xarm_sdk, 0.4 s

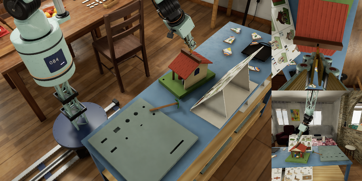R 745 537 279, 8 48 -88, -98 18 0, 4. Camera 1349 -369 1064, -55 43 -72, 70 71 -11
arm.set_servo_cartesian([744.9, 536.9, 278.9, 179.9, 28.9, -100.1])
arm.set_gripper_position(22)

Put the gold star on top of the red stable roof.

arm.set_servo_cartesian([745.1, 535.5, 276.9, 179.9, 29.2, -100.1])
arm.set_gripper_position(2)
